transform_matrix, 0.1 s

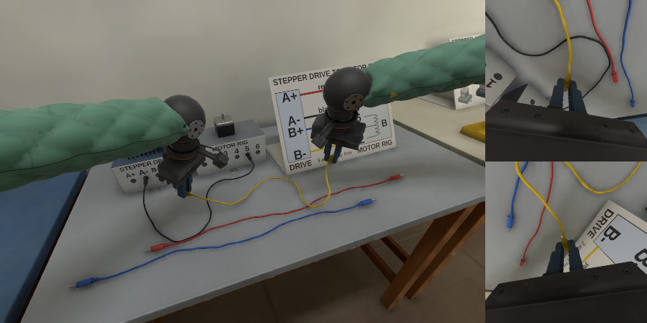R 758 -5 89, 22 -14 -96, 67 74 5, 11. L 739 396 78, 15 20 -97, -81 58 -1, 11. Camera 314 297 444, 81 -10 -58, -18 -98 -7
right matrix: -0.706 0.671 0.225 0.758 0.659 0.739 -0.137 -0.005 -0.258 0.051 -0.965 0.089; gripper: 0.011
left matrix: -0.560 -0.814 0.153 0.739 -0.789 0.581 0.202 0.396 -0.253 -0.008 -0.967 0.078; gripper: 0.011

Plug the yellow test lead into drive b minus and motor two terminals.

right matrix: -0.805 0.540 0.247 0.758 0.538 0.839 -0.081 0.058 -0.251 0.068 -0.966 0.090; gripper: 0.000
left matrix: -0.678 -0.707 0.202 0.751 -0.690 0.707 0.157 0.409 -0.253 -0.033 -0.967 0.079; gripper: 0.000
